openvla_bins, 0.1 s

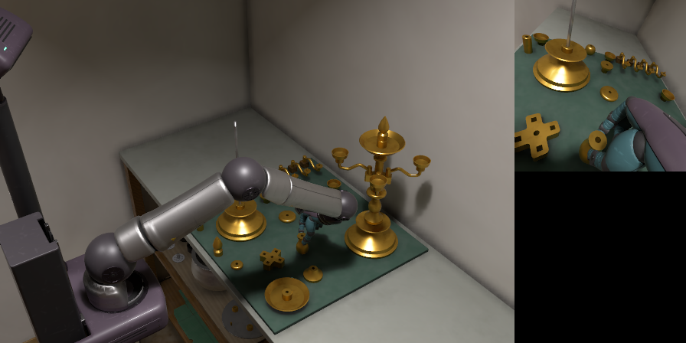R 135 194 1732, -24 82 52, -22 -57 79, 7, tips 15 31 124, 15 61 126, 7 45 63, -10 42 56, -22 42 51. Base. Camera 1258, -3 -81 -59

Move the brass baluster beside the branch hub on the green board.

128 130 130 128 127 129 0 128 128 128 128 128 128 128 128 128 128 128 128 128 128 128 128 128 128
